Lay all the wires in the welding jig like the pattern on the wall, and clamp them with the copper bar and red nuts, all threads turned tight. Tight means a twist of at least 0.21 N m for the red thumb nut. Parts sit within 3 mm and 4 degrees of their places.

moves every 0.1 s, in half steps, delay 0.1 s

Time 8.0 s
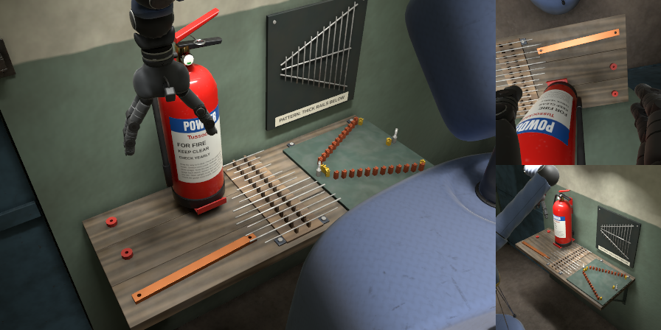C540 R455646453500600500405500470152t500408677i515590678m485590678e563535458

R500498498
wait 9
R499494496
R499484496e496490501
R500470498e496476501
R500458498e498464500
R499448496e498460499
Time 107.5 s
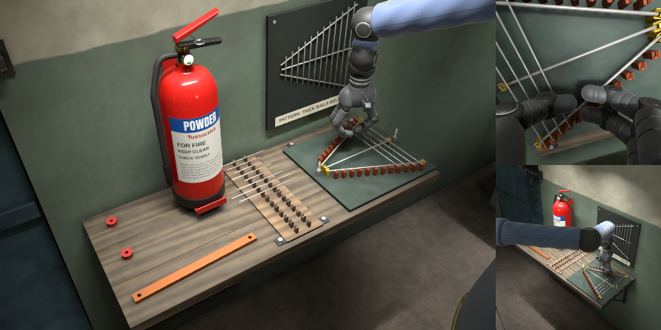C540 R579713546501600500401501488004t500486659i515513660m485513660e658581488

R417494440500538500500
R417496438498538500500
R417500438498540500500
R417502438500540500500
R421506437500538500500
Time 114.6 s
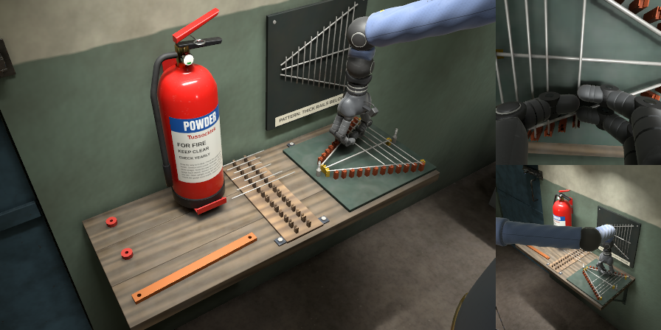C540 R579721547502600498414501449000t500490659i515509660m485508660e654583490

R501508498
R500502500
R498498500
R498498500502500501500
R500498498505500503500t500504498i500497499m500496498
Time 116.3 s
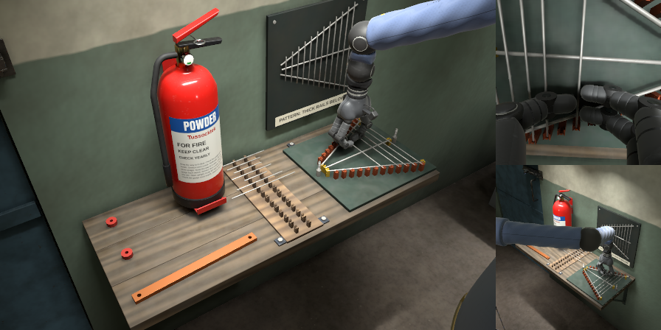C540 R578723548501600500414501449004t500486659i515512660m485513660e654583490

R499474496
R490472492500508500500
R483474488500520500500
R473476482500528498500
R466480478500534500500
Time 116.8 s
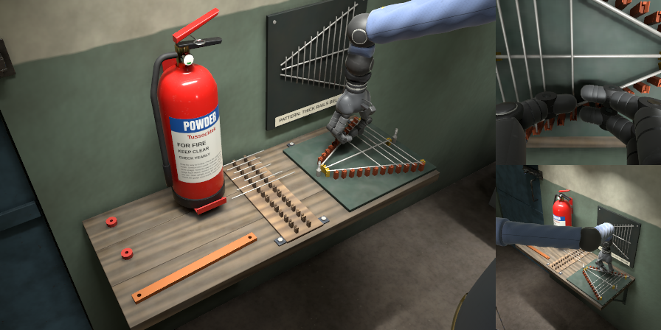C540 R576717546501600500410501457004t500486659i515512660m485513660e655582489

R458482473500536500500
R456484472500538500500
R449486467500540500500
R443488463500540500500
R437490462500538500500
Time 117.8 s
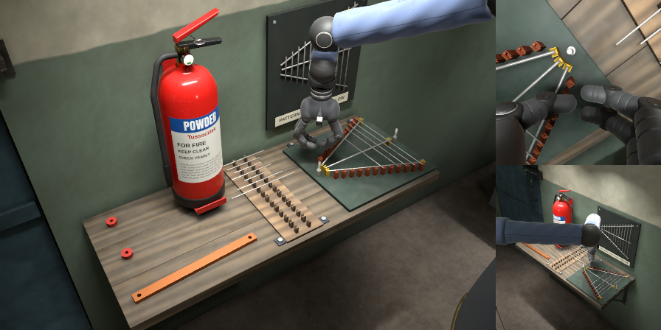C540 R547713529501600500403501525004t500486659i515512660m485513660e642586494

R437506456498538500500
R441508455500538500500
R443512454500540500500
R448514455500540500500
R451514461500538502500
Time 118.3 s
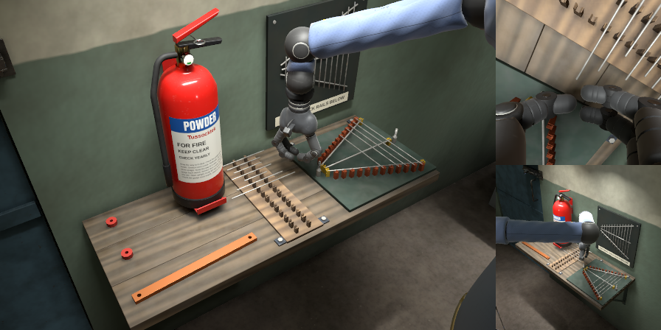C540 R531716518502600499418502557004t500486659i515512660m485513660e630590496

R455514462500538502500
R463514466500538502500e462514503
R468514469500536500500e464512503
R476512477500530500500e476508502
R483510482500524502500
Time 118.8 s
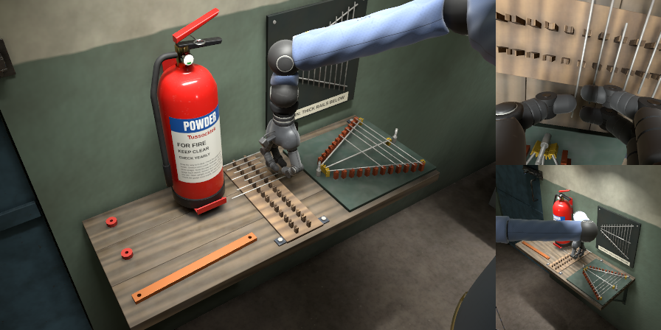C540 R521721509501600499442501581004t500486659i515512660m485513660e620594497

R491502490500514502500
hold
hold
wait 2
R501504496
R501512496501500498500
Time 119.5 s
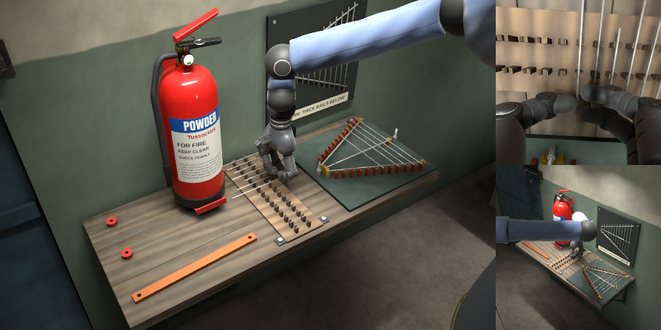C540 R519722508500600499449501586004t500486659i515512660m485513660e618595497

R501514496
R501510498
R501506498
hold
hold
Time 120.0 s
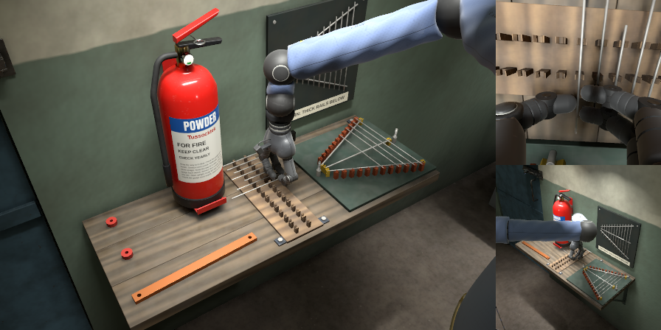C540 R520726508502600500449501586004t500486659i515512660m485513660e617596497

Rt500504500i500496500m500496500
Rt500505500m500495500
Rt500505500i500495500m500495500
Rt500501499i500499500m500499499
Rt500502498i500498499m500498499
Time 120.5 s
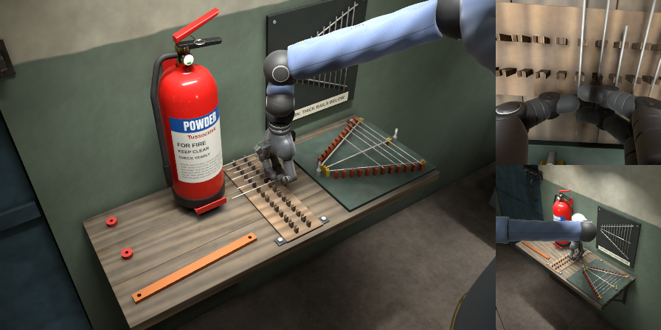C540 R519726508501600500449501586000t500490659i515509660m485508660e617596497

Rt500504497i500497498m500496498
Rt500505497i500496498m500496498
hold
R501492498t500505497m500496498
R501486498
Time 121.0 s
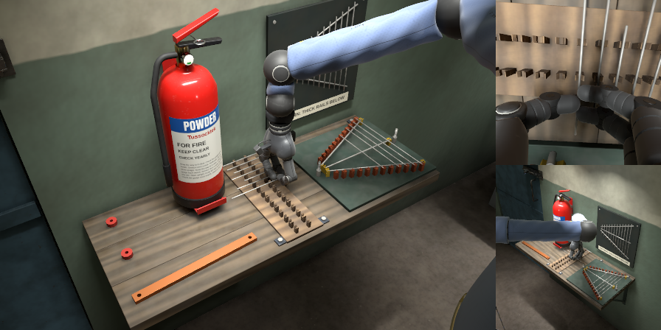C540 R519726508501600500449501586000t500491658i515508660m485508660e617596497

R501478498
R502472500500498500500
R509468504500492500500
R519468510500482500500
R529472516500472500500
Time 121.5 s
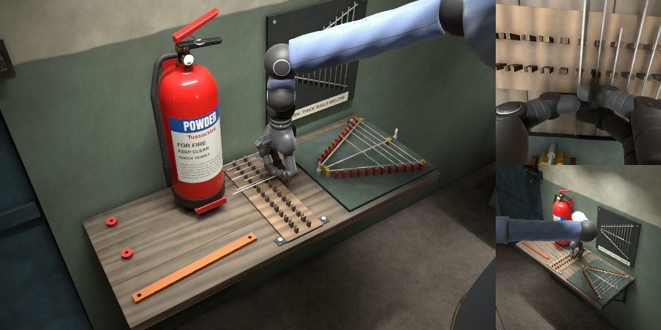C540 R520721508501600500447501585000t500491658i515508660m485508660e619594497

R534474520500466500500
R544476526500464500500
R548476529498462500500
R556478534498460500500
R561482536500460500500
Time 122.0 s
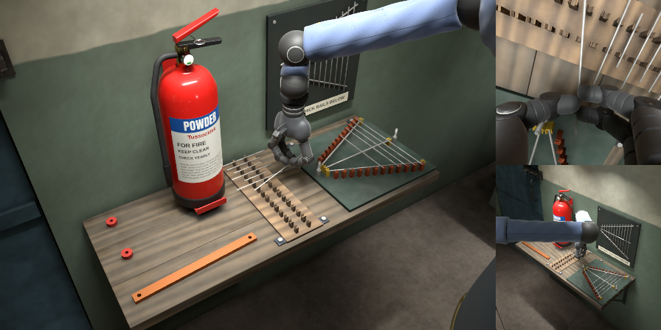C540 R530715514501600500424501565000t500491658i515508660m485508660e628590496

R565486539500462500500
R565488539500462500500
R568490541500462500500
R571492544500460500500
R573496544500460500500
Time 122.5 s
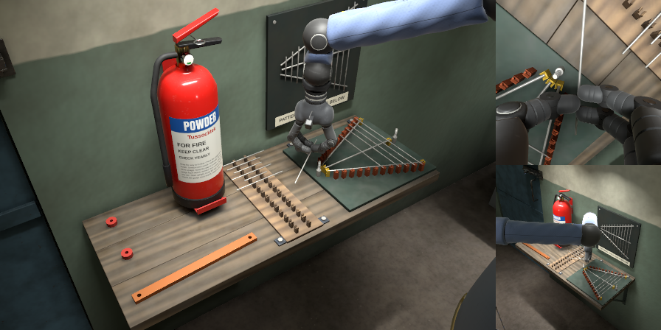C540 R546712525501600499406501535000t500491658i515508660m485508660e641586494

R571500544500462500500
R568504543500462500500
R566506541500460500500
R565508539500460500500
R563510538500460500500
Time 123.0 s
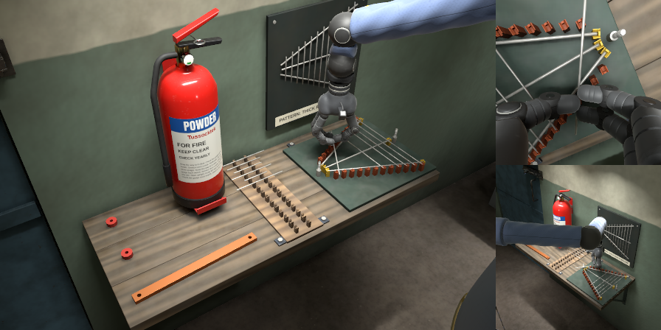C540 R564714537501600499400501499000t500491658i515508660m485508660e651583491

R556512535500462500500
R553512530500462500500
R546512528502462500500
R539510523502464500500
R531510517500470500500
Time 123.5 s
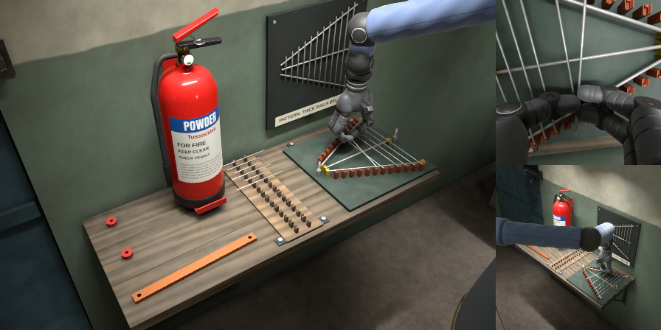C540 R578717547501600498406501465000t500491658i515508660m485508660e655582489

R524508513500476500500
R514504507502486500500
hold
hold
hold
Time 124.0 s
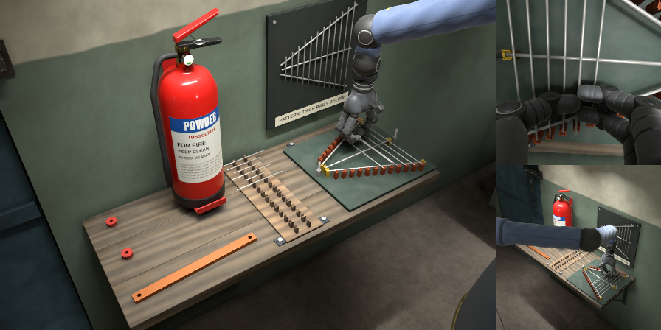C540 R584720550502600499414501449000t500491658i515508660m485508660e656581489

R499504496498500499500
R499512496495500497500
R499514496i500495497m500495497
R501508498
R502502500
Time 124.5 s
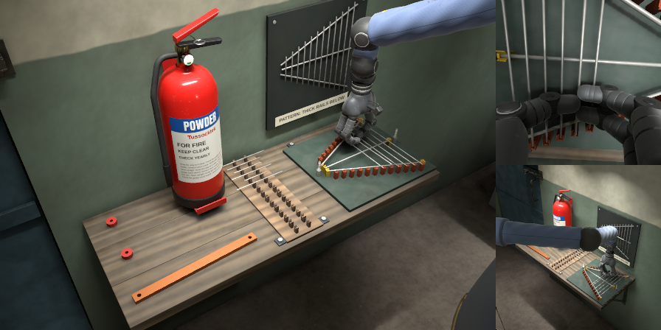C540 R583722550503600497414501449000t500491658i515508660m485508660e654583490

R500498500
R498498500502498501500
R500498498505498503500t500504498i500496498m500497498
Rt500501499i500499499m500499499
Rt500499500i500501500m500501500
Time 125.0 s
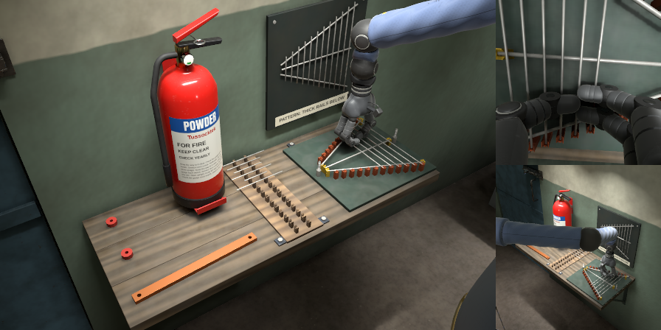C540 R583723550502600498415501448000t500491658i515508660m485508660e654583490

Rt500498500i500502500m500502500
R500496498t500496500i500504500m500504500
Rt500497500
hold
Rm500502501
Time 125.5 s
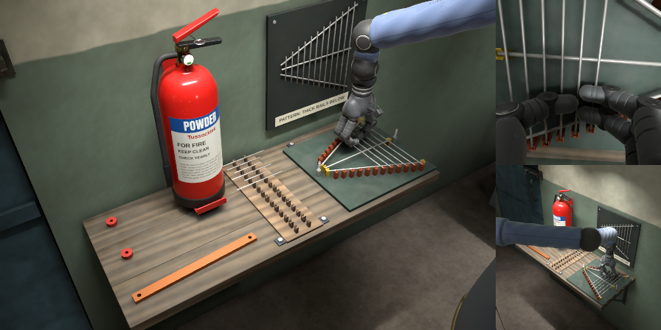C540 R583723550502600499415501448000t500488658i515511660m485510659e654583490

hold
Rm500502501
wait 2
R501492498
R501486498
R500478498
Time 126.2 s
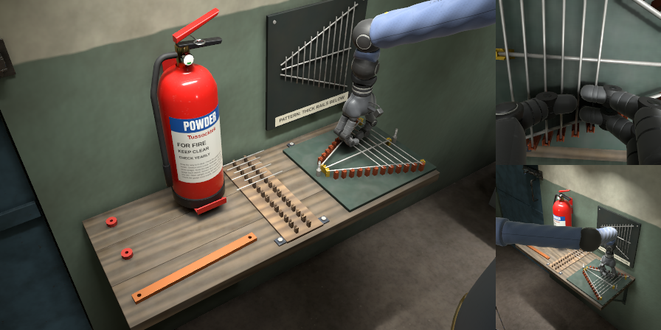C540 R583723550502600499415501448003t500487658i515512660m485513660e655582489

R499474496500502500500t500497500i500503500m500503500
R492472492499508502500
R483474488497514505500t500497500m500502500
R471476483498522507500
R462480479498528507500
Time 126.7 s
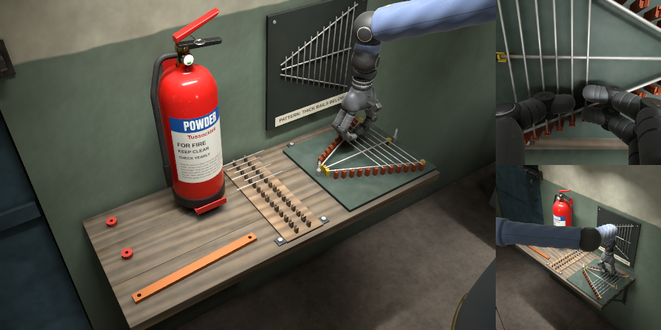C540 R581717549499600498411498454009t500484658i515515660m485515660e657581489

R454482474496532509500
R447484470497536511500
R442484467497538511500
R437486462499538511500
R433490461499536513500
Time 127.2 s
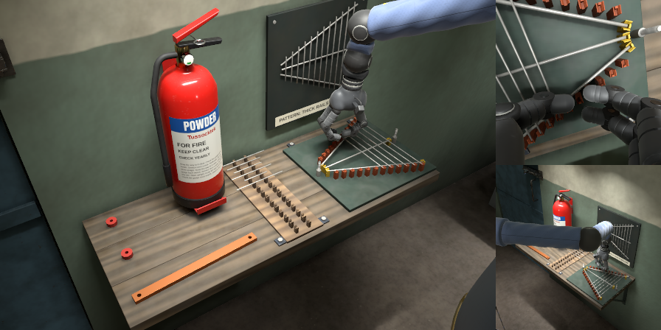C540 R569714543491600497402491481009t500483658i515515660m485515660e657580489

R430494458501536512500
R425496457501538512500
R422498453501538512500
R422500453501538514500
R422502451503538514500
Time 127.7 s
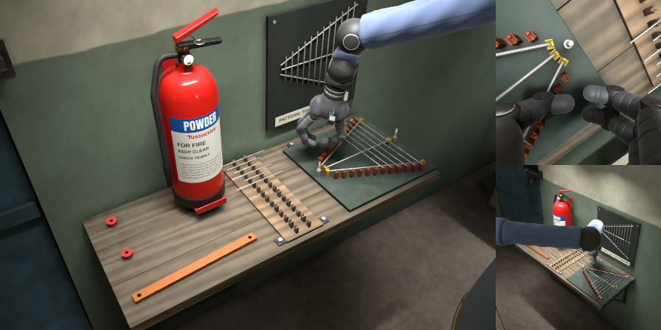C540 R547713531481598503404480518009t500483658i515515660m485515660e655581489

R424502453505538511500
R424506453505536511500
R424508453505536511500
R427510454507538511500e454518515
R431510453507538511500e448518515
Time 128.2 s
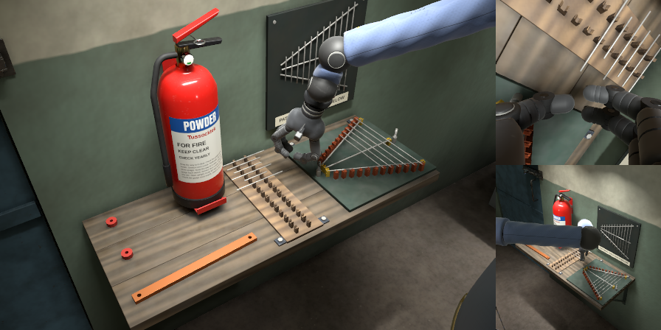C540 R527716520474595515417470547009t500483658i515515660m485515660e648585492

R436510456509538510500e448518515
R442512459509536510500e443524512
R445512462508536508500
R452512466508534506500
R458512471508530506500
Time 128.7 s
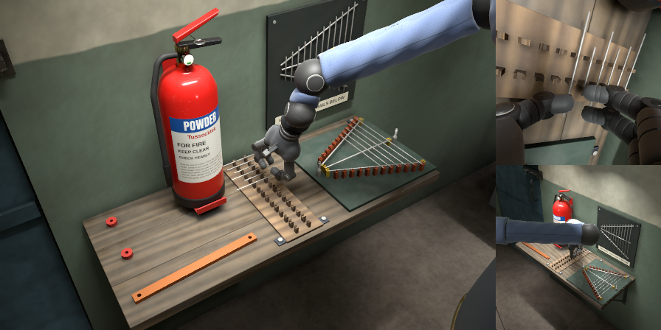C540 R512719511474592529438461568009t500483658i515515660m485515660e633591495

R468510477507524504500
R477508481505520503500
R489504488504512501500
hold
hold
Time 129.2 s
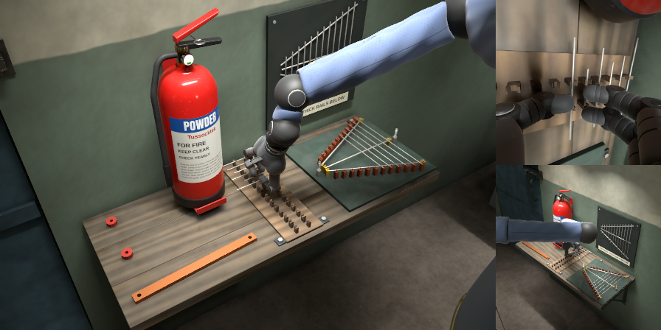C540 R505722506477589539454455577009t500483658i515515660m485515660e621596497

hold
R501506498
R501514496
R503514495
R501508498
R501504498
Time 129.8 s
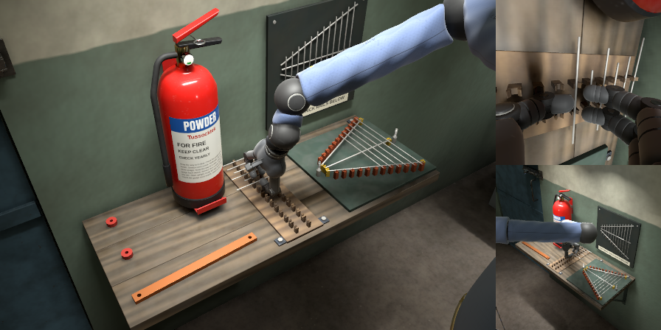C540 R505725506478589539454455576009t500483658i515515660m485515660e620597497

R501502498
R501500498
hold
hold
Rt500506500i500495500m500495500
hold
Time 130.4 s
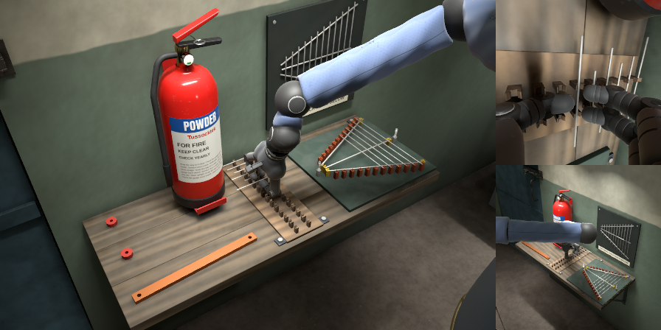C540 R505726506477589539454455576009t500483658i515515660m485515660e620597496

Rm500495500
Rt500504500i500501500m500500499
Rt500499500i500499499m500499499
Rt500500498i500497498m500497498
Rt500500498i500496498
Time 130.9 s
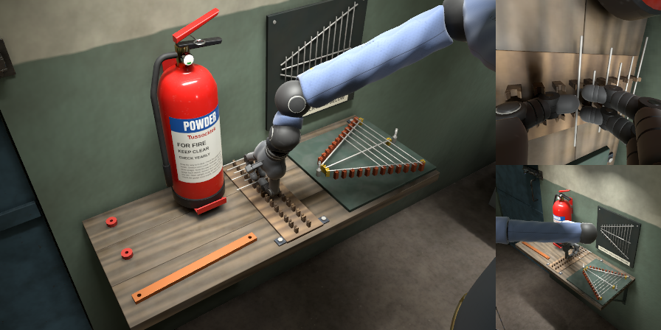C540 R505726506477589539454455576001t500490659i515513660m485513660e620597496

Rt500501499
Ri500497499m500497499
hold
hold
R501496498
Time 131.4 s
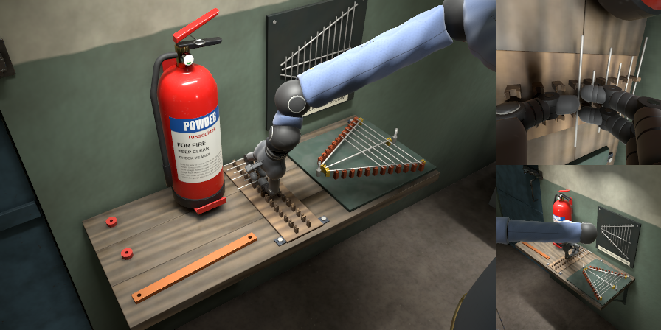C540 R505726506477589539454455576000t500490657i515512659m485512660e620597496

hold
R501494498
Rt500501500m500497499
R500492498i500497499
Rt500502499
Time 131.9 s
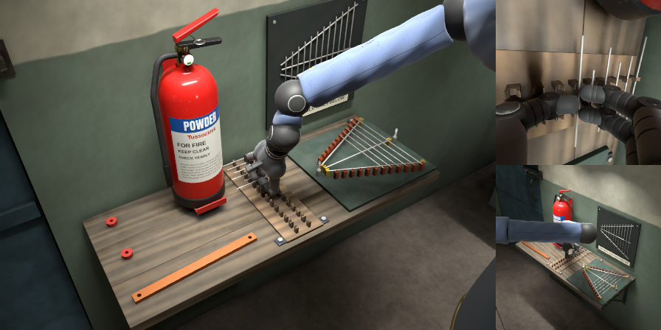C540 R505726506477589539454455576000t500490657i515511659m485511660e620597496

R500492498t500503499i500496499m500496498
R501492498i500496498m500496498
R501490498t500504498m500495498
R501490496i500496498
R500486498
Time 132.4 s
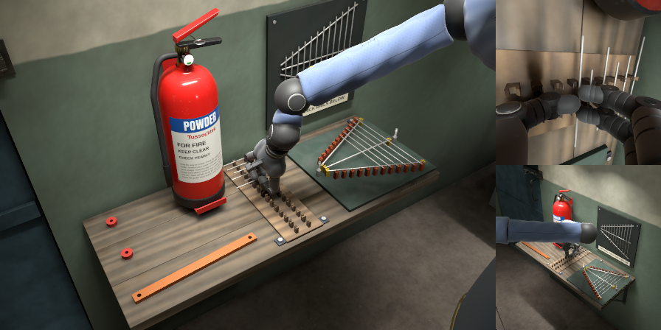C540 R505725506477589539454455576000t500491658i515509659m485509659e620597496

R500480498t500505497
R504476499498498500500
R513476501498490499500
R522474505495482497500
R531474509493476496500
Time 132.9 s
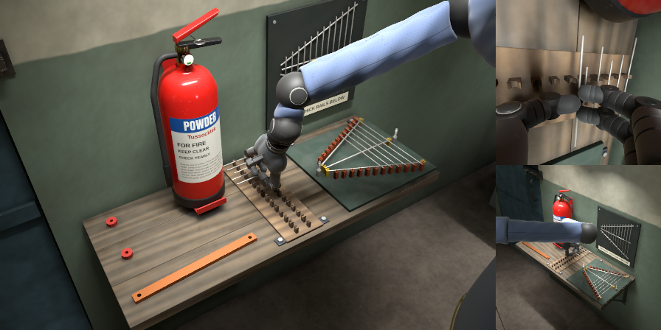C540 R506721507477590537452456576000t500491658i515509659m485508659e623595496

R538474513493472496500
R545476516492466494500
R551478516492464494500
R556480519490464492500
R561482520492462492500
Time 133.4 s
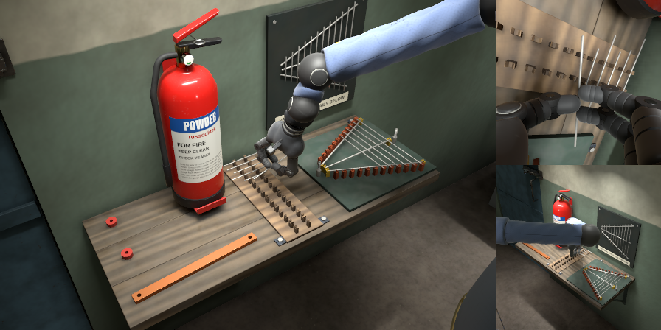C540 R516715510473593525431463562000t500491658i515509659m485508659e638589494

R563482521492462492500
R569484522493462489500
R572488523493462489500
R571492521495462489500
R572494523495464489500
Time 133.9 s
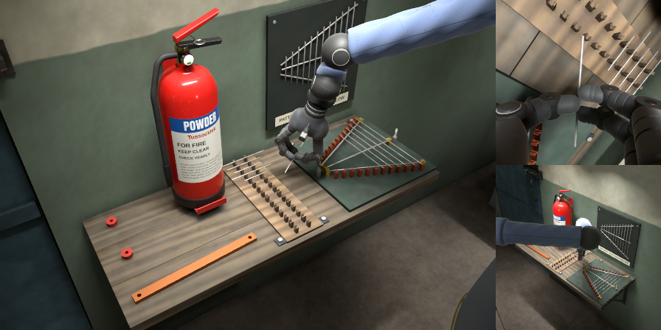C540 R533712516475596509411474537000t500491658i515509659m485508659e652583491

R571496521495462489500
R572500523497462488500
R569504522499462488500
R567506520499464488500
R566508518499462488500
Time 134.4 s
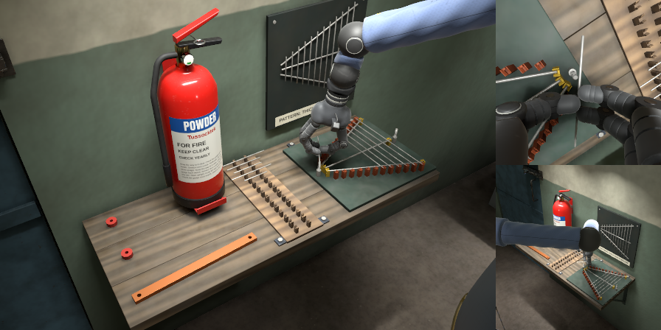C540 R551712522483599499402483505000t500491658i515509659m485508659e658580488

R564510519501462487500
R558512517501462487500
R551512516501464487500
R547512513503464489500
R542512512504468491500
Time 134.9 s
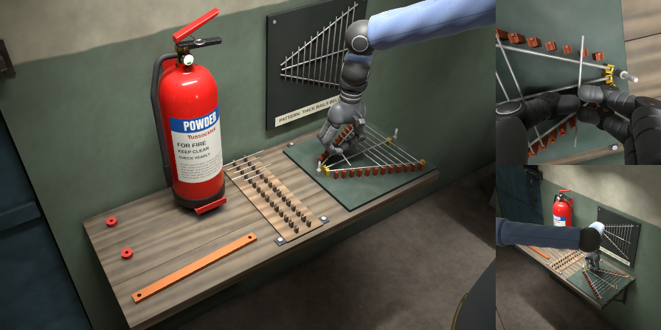C540 R567716527495600495404493471000t500491658i515509659m485508659e659580488

R535510508504472491500t500506496i500497499m500497499
R526510506504476493500
R519508503503482495500
hold
hold
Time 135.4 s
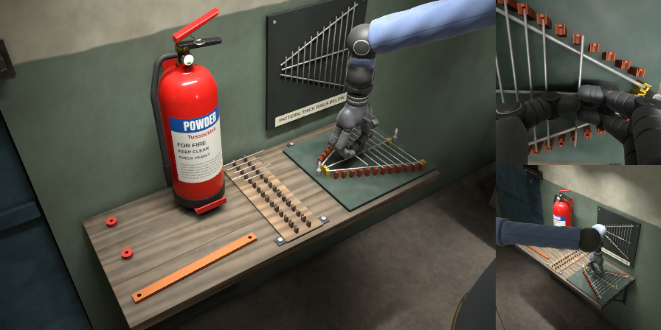C540 R576720530502600497414500449000t500491658i515509659m485509659e658580488

hold
R501502498501500498500
R501510498
R501512498
R500508498
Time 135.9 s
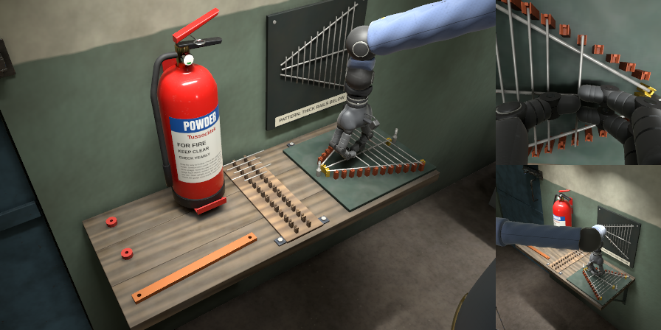C540 R576721530503600497414502448000t500491658i515509659m485509659e657581488

R500502500
R498500500
R500500500503500503500
R499500496505500505500t500504497i500498500m500498500
R501498498t500502499i500499500m500499500
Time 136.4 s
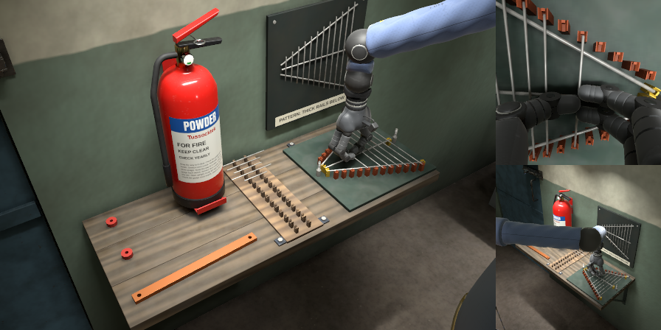C540 R576723531503600498414502448000t500491658i515509659m485509659e657581489

Rt500499500i500501500m500501500
Rt500498500i500503500m500503500
Rt500497500
hold
Rt500498500
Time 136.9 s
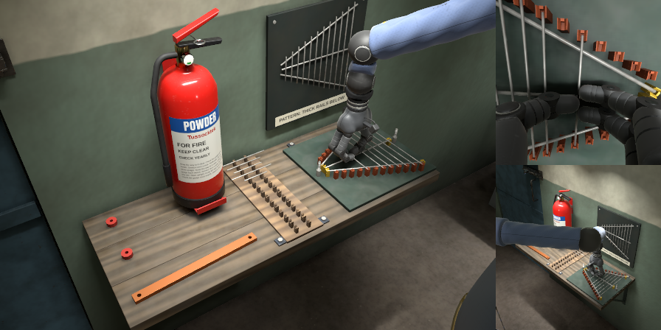C540 R576723531501600500414501448000t500489658i515511660m485510660e658581488

Rt500498500i500501500m500501500
hold
Rm500501500
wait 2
R501492498
R501486498
R501478498
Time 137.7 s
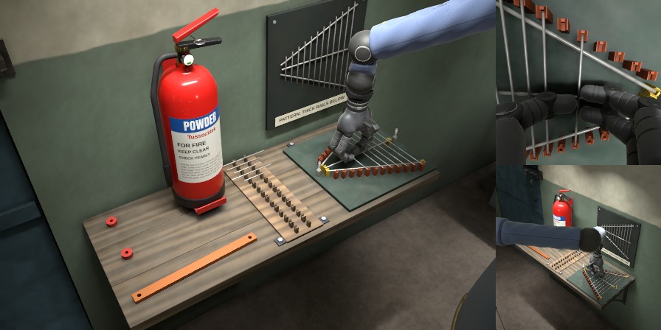C540 R576723531501600500414501448003t500486658i515512660m485512660e658580488

R499474496t500497500i500503500m500503500
R491472496499508502500
R480472495499516504500
R471474493497522505500
R465478490498528507500
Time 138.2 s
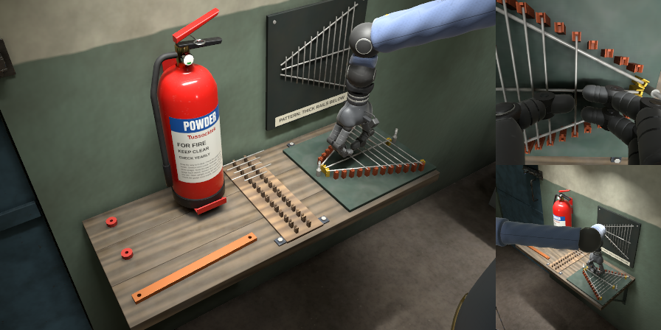C540 R574717530500600499412499453009t500484658i515515660m485515660e660579487

R456480490496532509500
R452482487496534509500
R445484485499536511500
R440486484499538511500
R436488483499538513500
